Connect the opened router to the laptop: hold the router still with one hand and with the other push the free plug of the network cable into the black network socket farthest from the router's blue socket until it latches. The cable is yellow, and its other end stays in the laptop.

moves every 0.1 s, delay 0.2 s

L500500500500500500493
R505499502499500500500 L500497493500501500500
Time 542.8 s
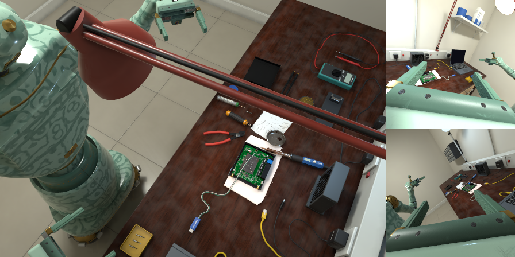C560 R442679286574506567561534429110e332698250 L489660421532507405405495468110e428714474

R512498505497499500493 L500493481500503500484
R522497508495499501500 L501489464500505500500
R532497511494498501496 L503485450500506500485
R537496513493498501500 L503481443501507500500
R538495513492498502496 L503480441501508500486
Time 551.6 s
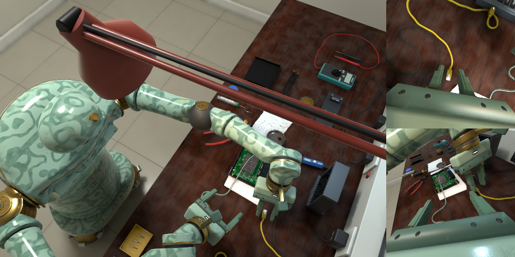C560 R520719315560550562572500430088e422707248 L550739309489590459406504534033e501702377

L500500501
L500502501500499500500
L500504502500499501500
L500505502
L499505501
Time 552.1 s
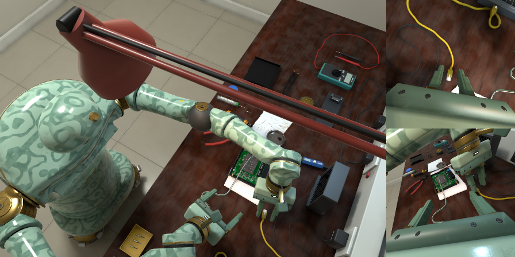C560 R520719315560550562572500430088e422707248 L550739309490591459406504533033e501702377

L499504500
L499504500
L499504500
L500505501
L500504500
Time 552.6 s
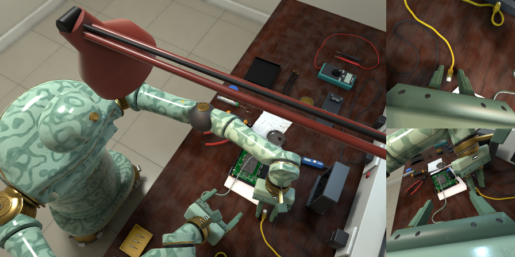C560 R520720315560550562572500430088e422707248 L550743309489591459406503533033e501703378

L499504500
L499504500
L499505501
L499499501
hold
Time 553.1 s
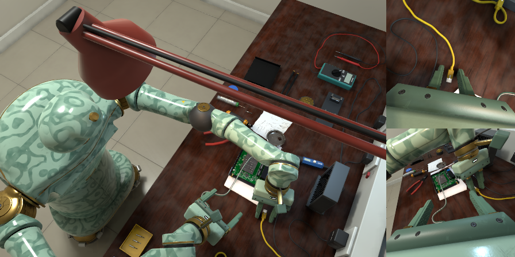C560 R519719315560550562572500430088e422707248 L550744309489591459406504533032e502705379

L500499500
hold
hold
hold
L499499501500500500486
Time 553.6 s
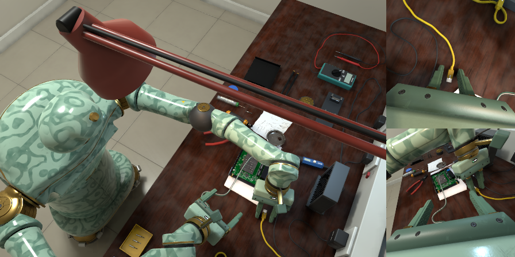C560 R520720315560550562572500430088e422707248 L550744309489591459406503533033e502705378

hold
hold
L500498500
L500498500500500500481
hold
hold
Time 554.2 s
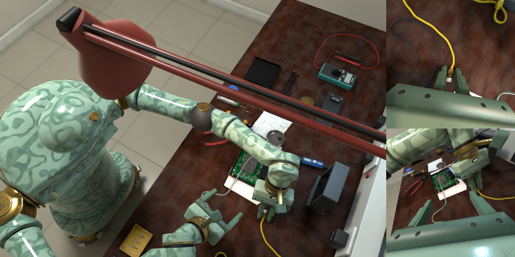C560 R520720315560550562572500430088e422707248 L550744309489591459406503533019e502705378

hold
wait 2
L498490501500496500500
L498482503500490500500
L501479507499483500500
L505483511499478501500
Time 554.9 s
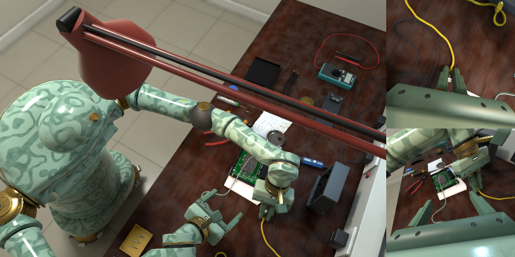C560 R520720315560550562572500430088e422707248 L550742309491591459404503529012e502704379

L508489514500475501500
R500500502 L509493515500474501500
R503501508501500499500 L510496516500474501500
R507504516502500498500 L510498517499474501500
R512507525503500497500 L510499517500474500500
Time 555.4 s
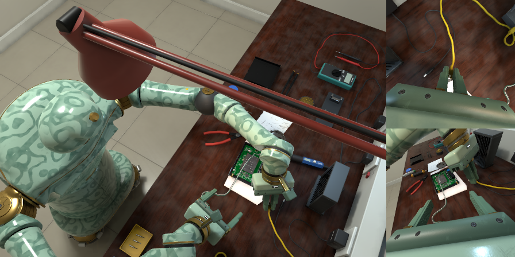C560 R520720316561550562572500430088e422707248 L554736315507590458401502488012e506703393

R515510532503501497500 L510500518500474500500
R517511536503501496500 L510501519500474501500
R517512536504501496500 L510503520500474501500
R517514536504501496500 L509505521500474501500
R517515534503501496500 L509506521500474501500
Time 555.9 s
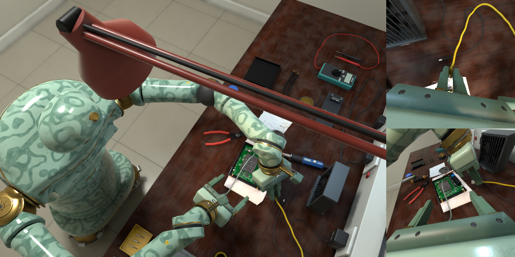C560 R526724328563544564571500430088e429711256 L559736324523590464415501448012e508704403

R515516530502500497500 L509505520500476500500
R512516524 L507505518500480500500
R508514517 L505504514500485500500
R505510512 L503502510500489500500
R503505506 L501500505500494500500
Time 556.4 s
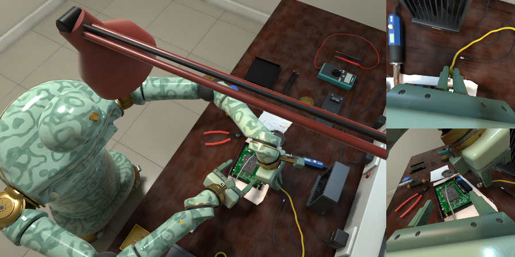C560 R535733346565538566571500430088e437718269 L564740335536590477447500415012e508705408

hold
hold
hold
R499502500 L498500500501501501500
R498506500500501500500 L497500500501502502500
R498509499 L496500501502502503500
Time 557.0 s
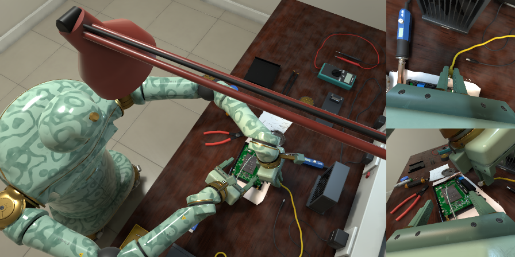C560 R536735348565538566571500430088e439720272 L565740337538590480453500412012e508705409

R498508500 L495500502502503504500
R499506500 L495501502502504504500
R499505501500500500486 L495501501502503503500
R499504500 L496500501501502502500
R499505500 L497500501501501502500
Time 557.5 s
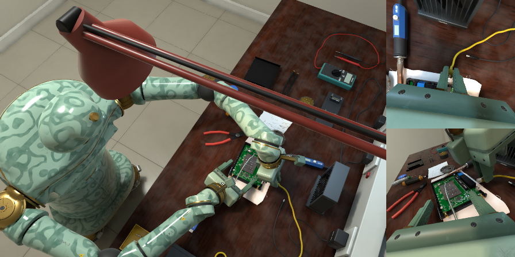C560 R535739348566538565570500429088e438722271 L563741337532593481449500414012e508705408

L499500501
hold
hold
hold
hold
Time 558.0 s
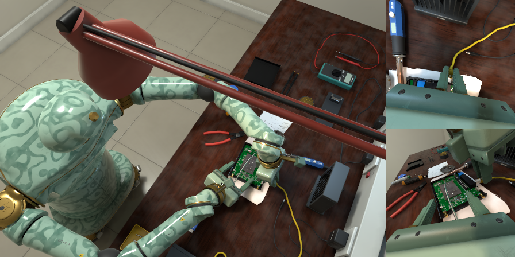C560 R535739348566537565571499429074e438722271 L562741337529594482447500415012e508704407

hold
hold
L501500500
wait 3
L498500501500501500500
L496501503
L496500503
L497500502
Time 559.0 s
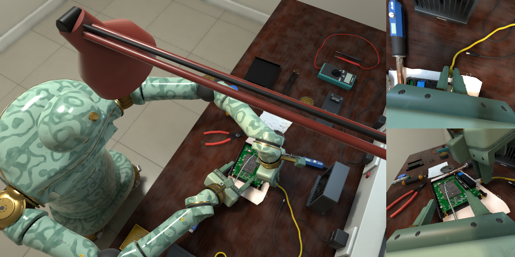C560 R535739348566536565571499429074e438722271 L562741337529594482447500415012e508704407

L497500500
L498501499
L498502499
L498502499
L498501499
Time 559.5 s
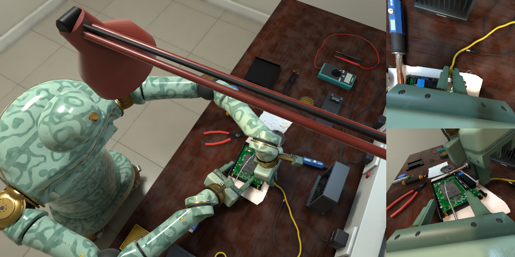C560 R535739348566537565571499429074e438722271 L560742338529594482447500415012e508705409

L498501499499500500500
L498500500499499498500
L497500501498497497500
L498499502497496496500
L498499503497496496500
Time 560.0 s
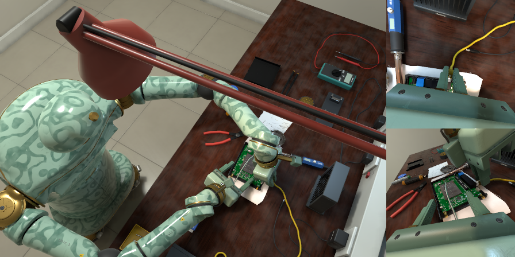C560 R535739348566537565571499429074e438722271 L560742338530594481447500415012e508705410

L498499502
hold
hold
hold
R502505499 L497500502
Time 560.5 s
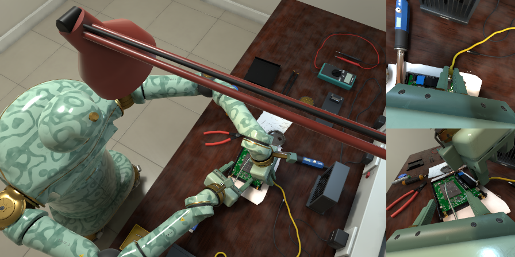C560 R535739348566537566571499429074e438722271 L559741338537591480451500413012e508706413

L496500503
R503505498 L494500503
R504505497 L494500503
R505505496 L493500503
R505505495 L493500503
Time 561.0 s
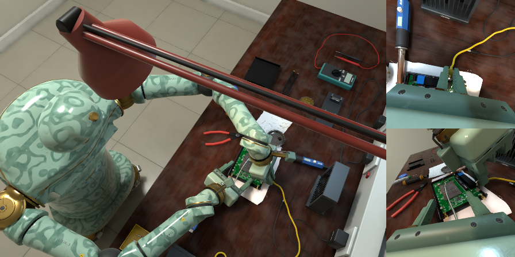C560 R535739348565537566571499430075e438723271 L559741339537590479451500413012e508706414

R506505495500502501500 L493500503
R506505495 L494501502
R506505494
hold
hold
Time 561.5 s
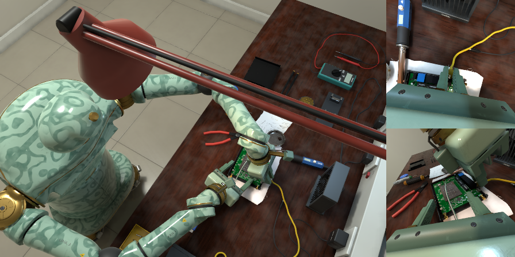C560 R535739348564536567572500431076e438724272 L558741340538590479451500413012e508707416

hold
R504505495 L497501500
R502505497 L499501499
R500505498 L501500499
R499505499 L502500498
hold
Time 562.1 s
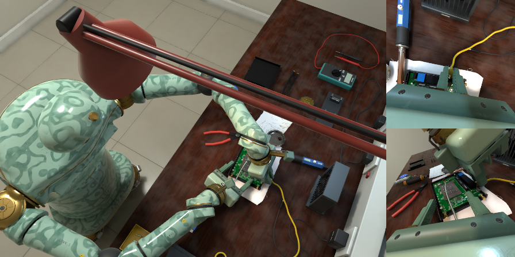C560 R535739348565536567572500430075e438723272 L558741339537591480451500413012e508706415

hold
L501500500
hold
hold
L501500500500500500510
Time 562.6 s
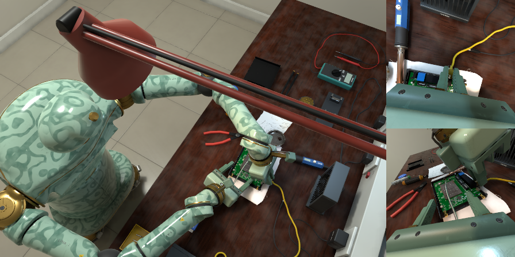C560 R535739348566536566571498429074e438723271 L558741339536591480451500413012e508706414

R499504501500500502514 L500500500500500500518
R499502501
R499499500 L500498501
R499493499 L501490500
R498484497 L501480500500500499508
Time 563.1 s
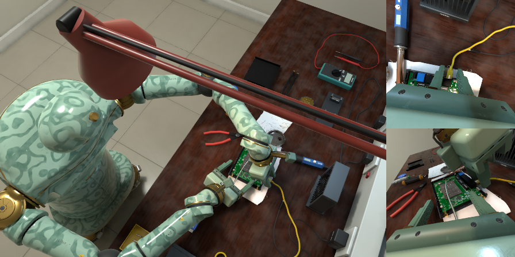C560 R535739348567536565571498429088e438722271 L558742339536591480451500413030e508706414

R494475490 L501468502498500496500
R489472483 L500460506496500493513
R486475476 L499458510494500490500
R484480472 L497461513493500488510
R484484473 L496467513493500488500
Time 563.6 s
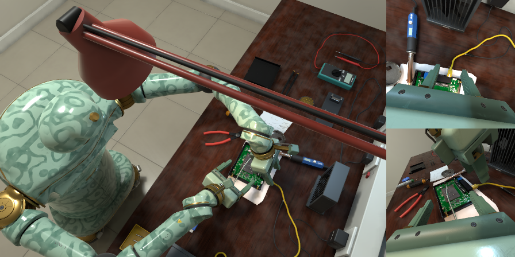C560 R533731344566537565570500429088e436717267 L559730340540589478451500413051e507701415

R485488476 L496471512494500489505
R489491482 L497478509495499492500
R493493487 L498485506497500494500
R496496494 L499492503498500497500
hold
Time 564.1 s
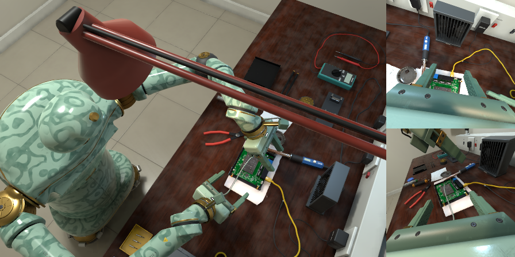C560 R526723331566537565570500429088e429714255 L558713346557576469452500413066e505699427

hold
hold
hold
hold
hold
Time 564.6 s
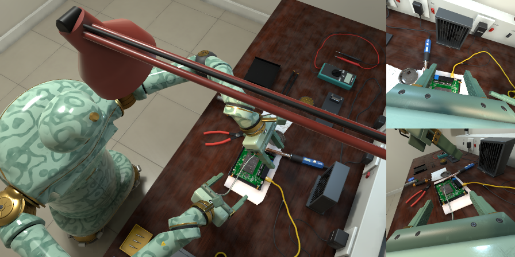C560 R525722329566537565571500429088e428714254 L558712346558574467452500413066e505699428

hold
hold
hold
hold
hold
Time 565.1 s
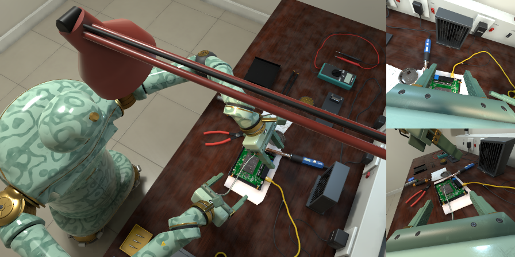C560 R525722329566537565571500429088e428714254 L558712346558574467452500413066e505699428

done
